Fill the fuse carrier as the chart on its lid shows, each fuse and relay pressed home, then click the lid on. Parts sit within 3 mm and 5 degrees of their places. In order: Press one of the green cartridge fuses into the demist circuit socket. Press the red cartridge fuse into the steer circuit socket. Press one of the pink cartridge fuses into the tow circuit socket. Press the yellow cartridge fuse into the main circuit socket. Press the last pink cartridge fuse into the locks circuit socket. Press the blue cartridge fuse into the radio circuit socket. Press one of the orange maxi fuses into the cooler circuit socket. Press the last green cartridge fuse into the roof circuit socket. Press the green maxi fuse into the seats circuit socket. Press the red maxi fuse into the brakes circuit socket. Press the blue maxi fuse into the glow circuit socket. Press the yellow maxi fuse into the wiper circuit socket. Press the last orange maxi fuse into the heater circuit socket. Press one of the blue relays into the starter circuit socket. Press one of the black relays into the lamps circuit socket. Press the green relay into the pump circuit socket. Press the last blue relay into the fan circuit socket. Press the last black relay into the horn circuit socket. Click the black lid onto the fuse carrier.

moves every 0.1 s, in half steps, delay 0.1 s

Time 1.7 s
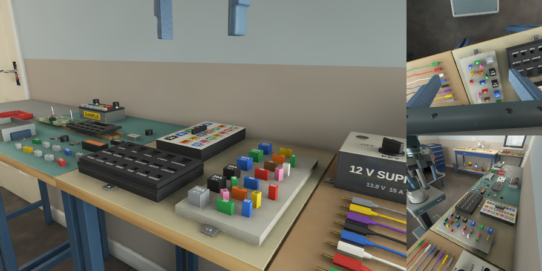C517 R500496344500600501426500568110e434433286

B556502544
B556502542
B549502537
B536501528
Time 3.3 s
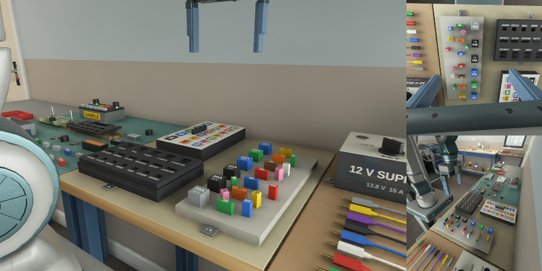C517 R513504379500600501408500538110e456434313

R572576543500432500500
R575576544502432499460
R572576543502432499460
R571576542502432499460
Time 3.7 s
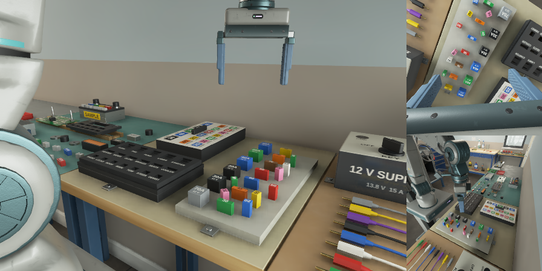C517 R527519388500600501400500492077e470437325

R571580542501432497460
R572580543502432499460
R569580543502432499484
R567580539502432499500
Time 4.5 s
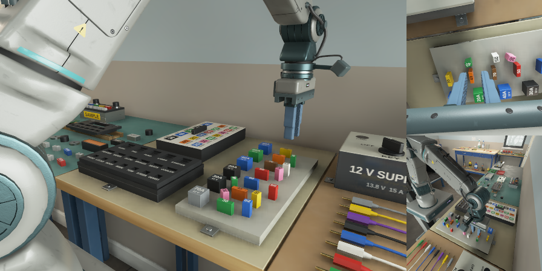C517 R552549402500600500446500416022e499455341

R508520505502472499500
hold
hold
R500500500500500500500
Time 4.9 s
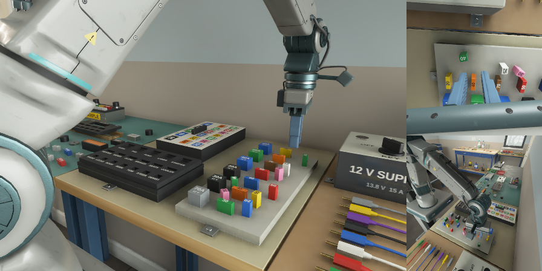C517 R553552403500600501457501410022e501456342

hold
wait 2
R503496501
R505494501500502500500
R510494501500516500500
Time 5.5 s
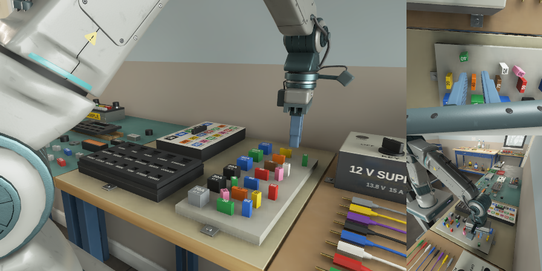C517 R553551403500600501457501410022e501456342

R510498501500534500500
R510502501500552500500
R511504503500562500500
R513506502500566500500
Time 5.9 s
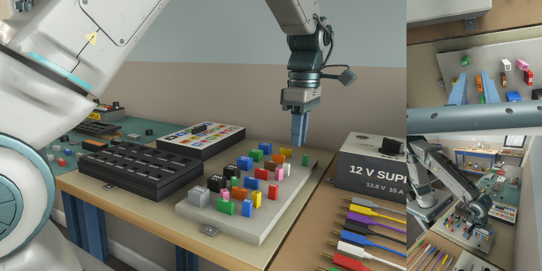C517 R556551403501600501431501428022e501457344

R513506502500566500500
R510506501500566500500
R510506501500566500500
R510508501500566500500
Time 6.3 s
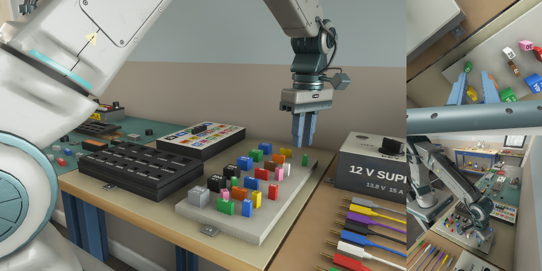C517 R558552403501600501406501466022e500458347

R510508501500566500500
R508508502500566500500
R507508500500564500500
R505510501500554500500
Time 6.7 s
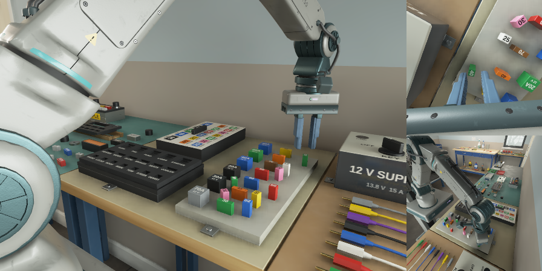C517 R560554404501600501401501511022e499460351

R504510500500542500500
R503508501500526500500
R502504499500514500500
R500500500500506500500
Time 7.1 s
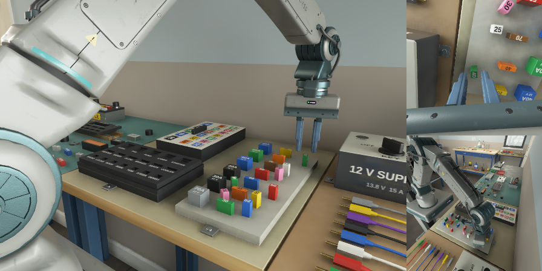C517 R560556404501600501405501532022e499460352

R500500500
hold
hold
R500514500
R500528500
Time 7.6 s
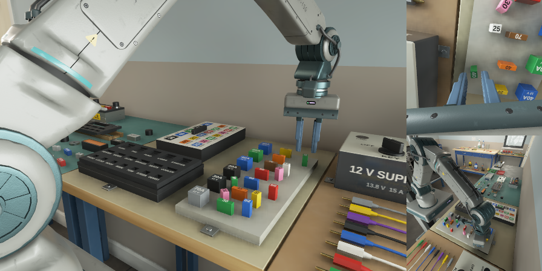C517 R560556404501600501406501533022e499461353

R500530500
R500520500
hold
hold
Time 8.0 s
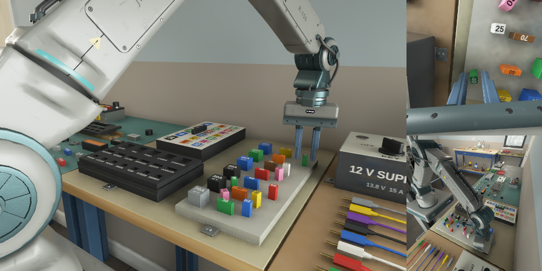C517 R560561404501600501406501533022e500462354

hold
R500500500
hold
R500500500500500500478
R500500500
R500502500
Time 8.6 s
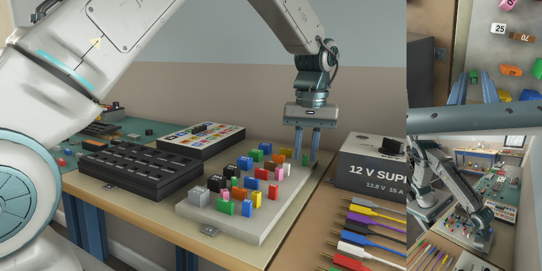C517 R560561404501600501406501533011e500462354

hold
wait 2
R488472495
R473446490500504500500
R448430482500516500500
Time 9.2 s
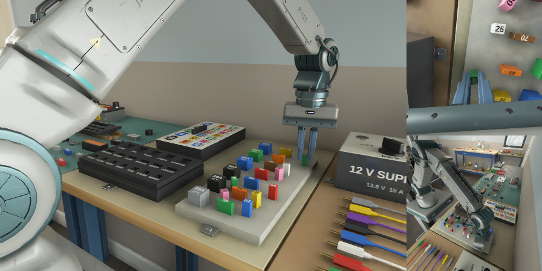C517 R559558403501600501406501533010e497459352

R426442477500532500500
R409454472500548500500
R403466469500558500500
R400476468500562500500
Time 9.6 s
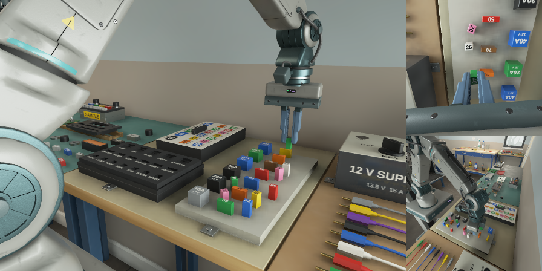C517 R544547399501600501417501556010e483448345

R400484468498562501500
R398490470501562502500
R399494467501564502500
R399496467501564502500
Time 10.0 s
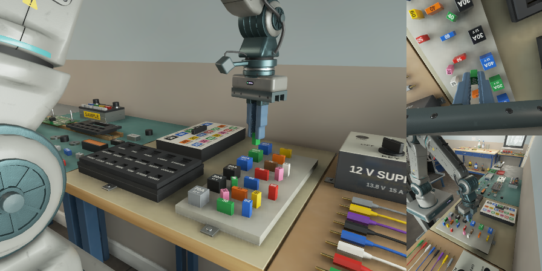C517 R524544393501600501448500585010e469440336

R399500467498564501500
R398504470500562500500
R397508468500562500500
R399510467501564502500
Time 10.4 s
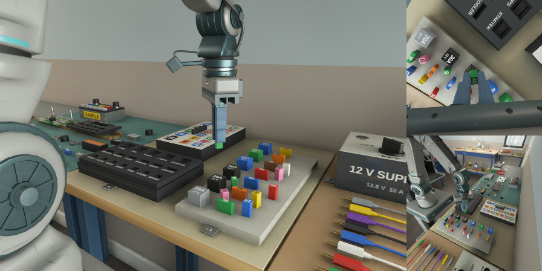C517 R503545386501600501489499599010e459436326

R402514467501564502500
R409520472501564502500
R420524475500562500500
R443526482498554501500
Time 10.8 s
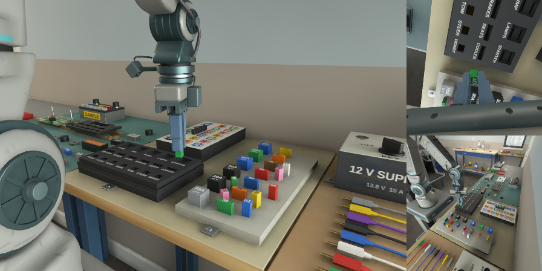C517 R484548380501600501532499595010e454434318

R466522490501542502500
R485514495501526502500
R494506497500512500500
hold
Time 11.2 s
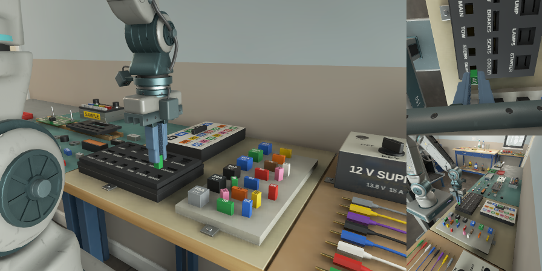C517 R477552378501600501555499583010e454434318

hold
R501500502
hold
hold
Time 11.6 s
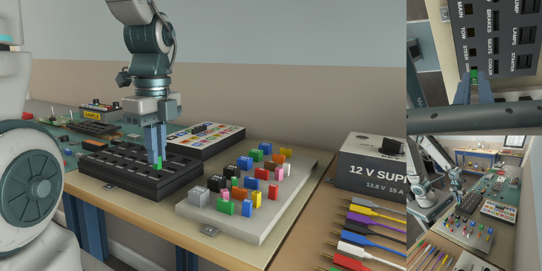C517 R477552378501600501556499583010e454434318

R502514499501500502500
R503528498
R503530498
R502520499
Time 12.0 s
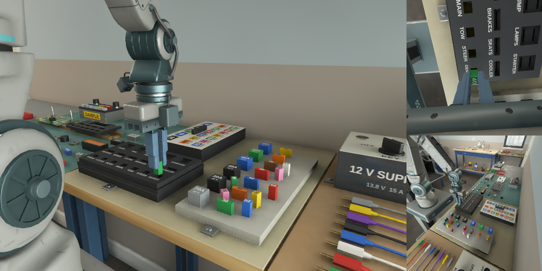C517 R478556378500600501556499583010e455434321

R499510498
R500510500
hold
hold
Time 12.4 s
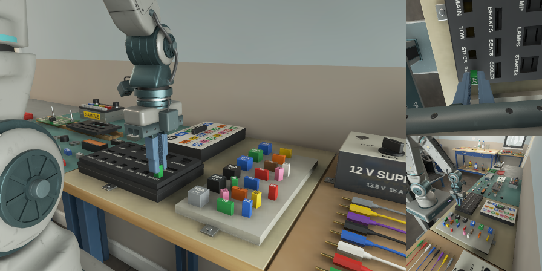C517 R478558378500600501556499583010e455435323

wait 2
R500500500
R500502500
R500508500
R502514499
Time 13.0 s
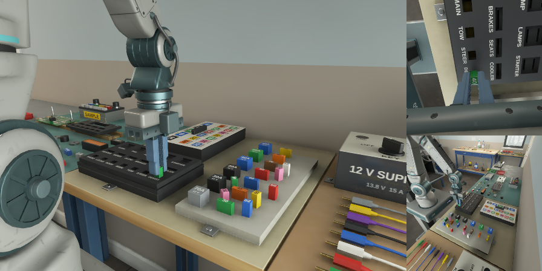C517 R478558378500600501556499583010e455435323

R502518499
R502518499
R502522499
R502524499
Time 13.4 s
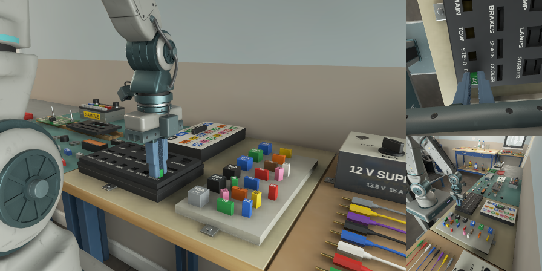C517 R478559378500600501556499583010e455435324

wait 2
R500514500
R500506500500500500500
R500502500
R500498500
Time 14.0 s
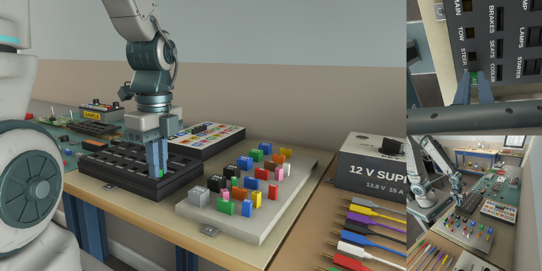C517 R478559378500600501556499583010e455435324

hold
hold
R500498500500500500510
hold
hold
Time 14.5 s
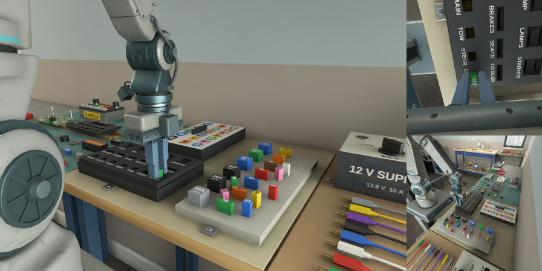C517 R478559378500600501556499583020e455435323

hold
R504470500
R515442498
R548438488
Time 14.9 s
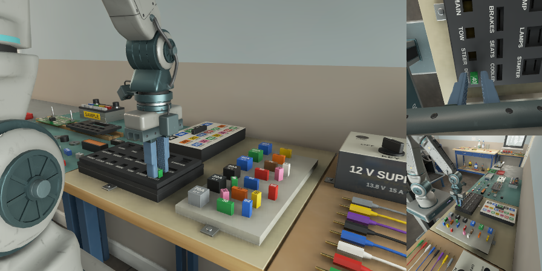C517 R478555378500600501556499583020e454434319

R583458479
R604478476
R609490475
R609498475
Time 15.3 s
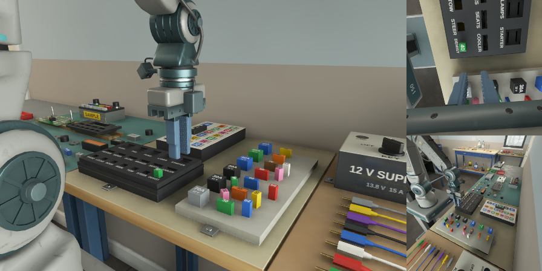C517 R494547374500600502556499583020e457434317

R610504474
R610510474
R608514474
R596520478499500498500
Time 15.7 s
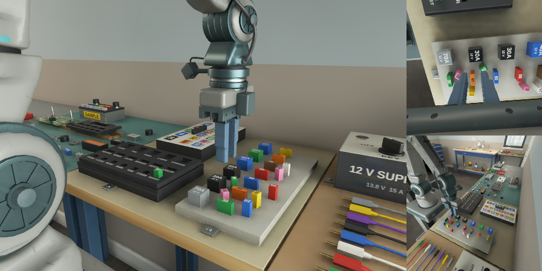C517 R516548369500600501556499583020e464436325

R581524480
R557528487
R533526492
R512516497
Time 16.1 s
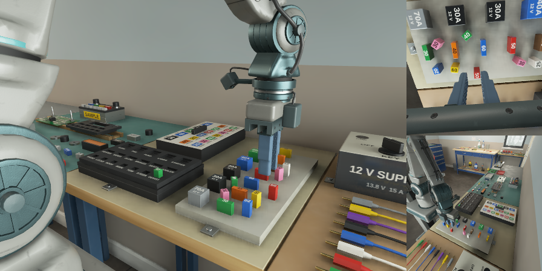C517 R531553365500600501556499583020e472439332

R504506500
hold
hold
hold
R500520500
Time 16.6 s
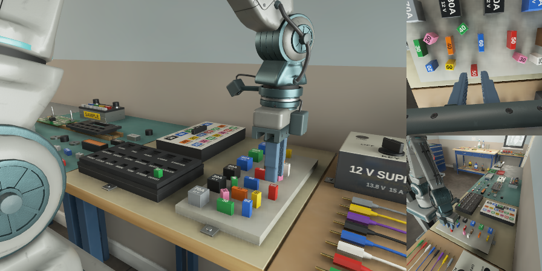C517 R532555365501600501556499583020e473440333

R500538500498502501500
R500540500
R500524500
R499510498
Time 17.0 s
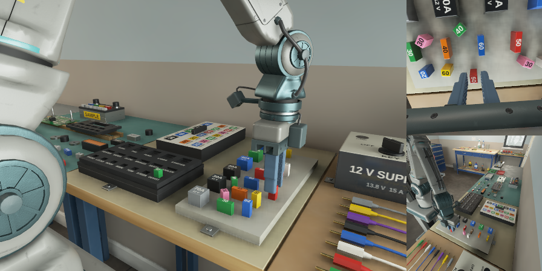C517 R532561365500600500556500583020e476442337

hold
hold
hold
R502500499500500500479
hold
